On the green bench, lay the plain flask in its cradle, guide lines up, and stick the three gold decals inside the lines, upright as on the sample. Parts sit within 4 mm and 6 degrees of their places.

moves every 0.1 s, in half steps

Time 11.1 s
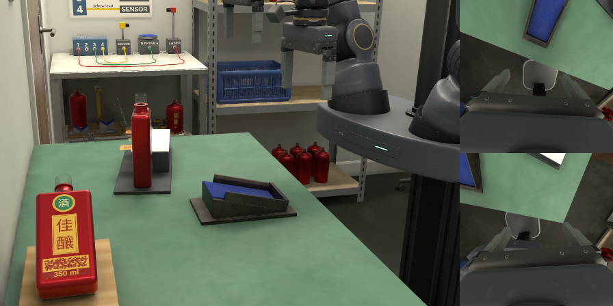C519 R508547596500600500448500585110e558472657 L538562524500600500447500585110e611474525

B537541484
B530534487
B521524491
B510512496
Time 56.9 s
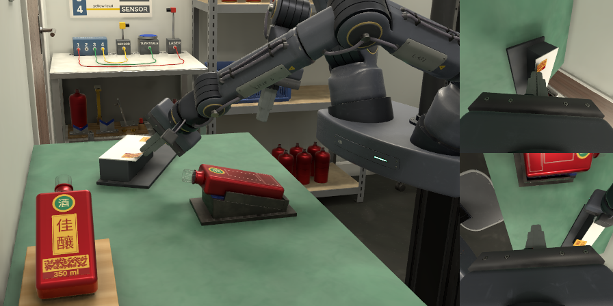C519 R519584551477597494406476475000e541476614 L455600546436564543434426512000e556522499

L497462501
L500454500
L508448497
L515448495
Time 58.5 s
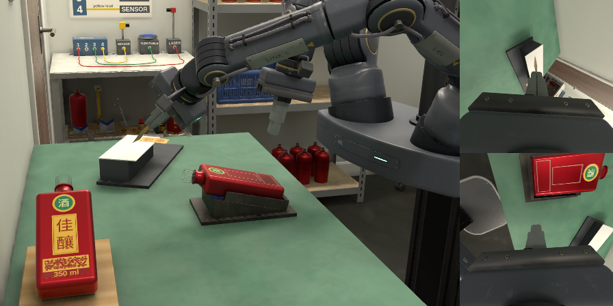C519 R525589539477597494407476474000e539479601 L463581531445565552440426529000e567515486

R532522450 L567476438496540505500
R521514467 L578480448497540507500
R512506485 L589484459499540508500
L595488470499538508500
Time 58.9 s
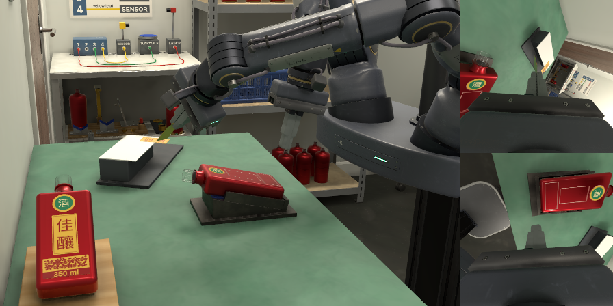C519 R530593532478597494406477474000e539482592 L478577519458564565454424546000e577517474

L600492480499538508500
L601496487501540509500
L602502492503540510500
L605506495503538510500
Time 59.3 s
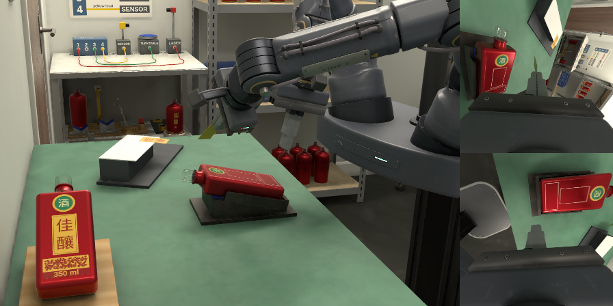C519 R530593532478597494406477474000e539482592 L499577515473561574474421556000e589516465

L603512501505538510500e550516466
L600520502506538511500e545524466
L587534501506534511500e533534470
L571546499506532511500
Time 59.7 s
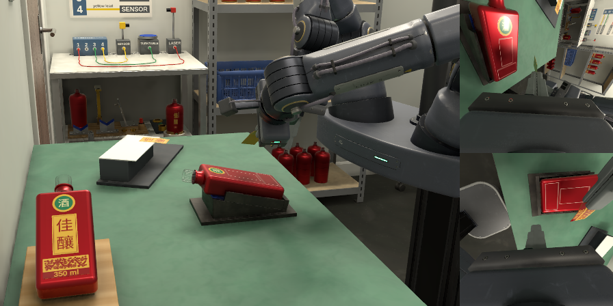C519 R530593532478597494406477474000e539481592 L519581515488557581496418557000e599520459

L546554498503524508500
L521554495502514505500
L504548495
L495542496
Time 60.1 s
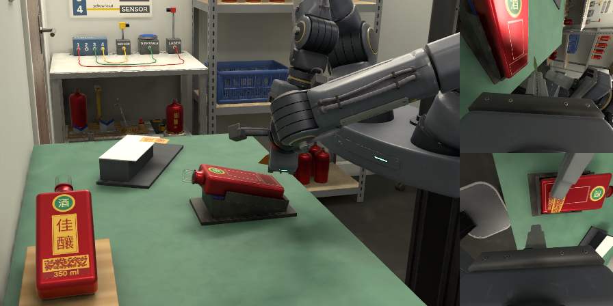C519 R530593532478597494406477474000e539482592 L525592514496554584506416555000e599529456

L493536497
L494532498
L497524497
L497514497
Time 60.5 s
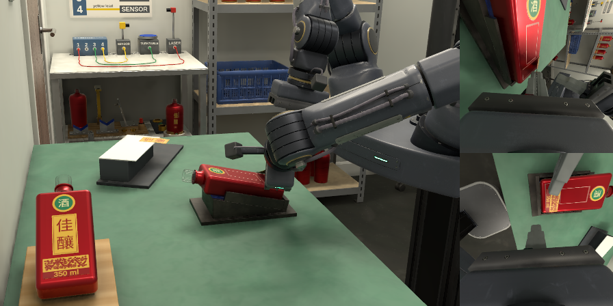C519 R530593532478597494406477474000e539482592 L523599513496555584506417555000e596533455

hold
hold
L501498503
hold
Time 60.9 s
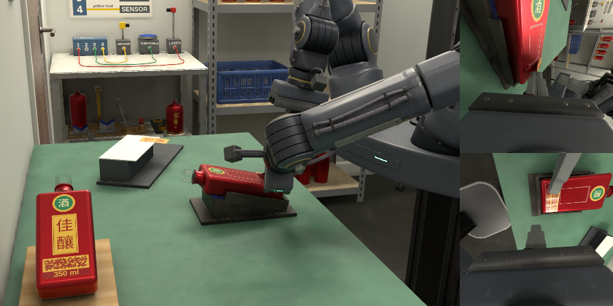C519 R530593532478597494406477474000e539482592 L523600512496555584506417555000e596534455

hold
L501496503
L501492503
L503488503
L506486502
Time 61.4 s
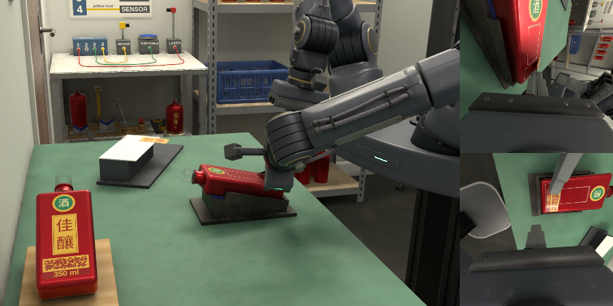C519 R530593532478597494406477474000e539482592 L523599512495555584506417555000e596533455

hold
L503496499
L499504497
L499510497
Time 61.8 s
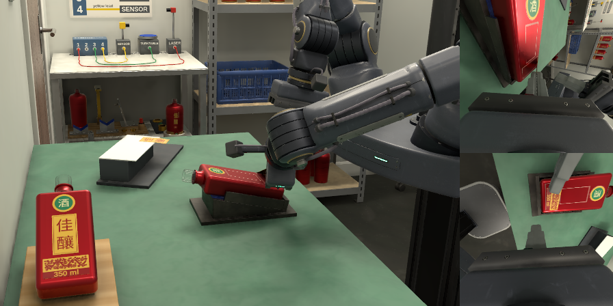C519 R530593532478597494406477474000e539482592 L524598512495555584506417555000e597532455

L499512497
L501508498
hold
hold
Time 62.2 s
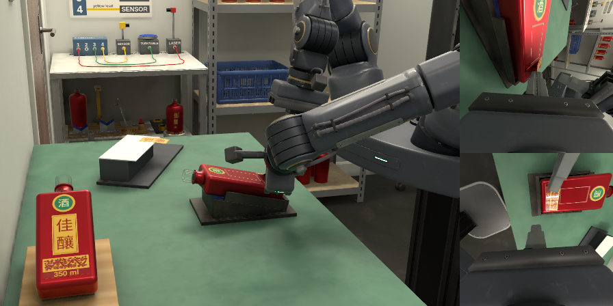C519 R530593532478597494406477474000e539482592 L523600511496555584506417555000e596534455

hold
R495502496
R487506489
R474514477
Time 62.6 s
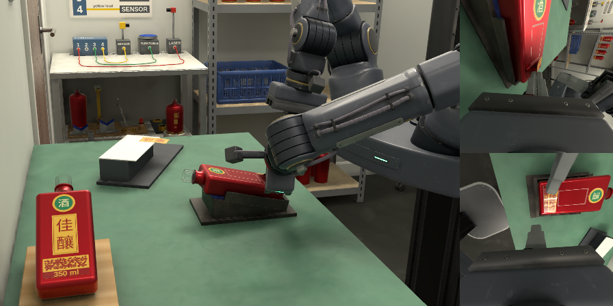C519 R528594530478597494406477474000e538482591 L523600511496555584506417555000e596534455

R467518470 L502500501
R465524467
R468524471499500502500
R474526479
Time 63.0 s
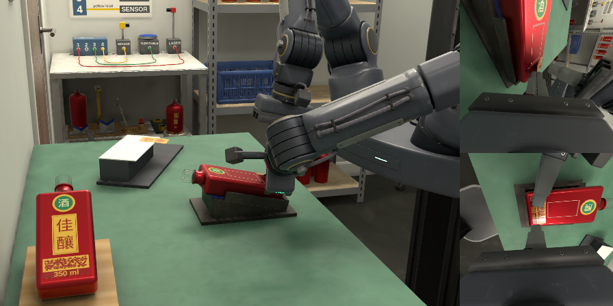C519 R521599523477597494406477474000e534488585 L524600511495555584506417555000e597534455

R483526489
R493524497
R496520500
R497512501
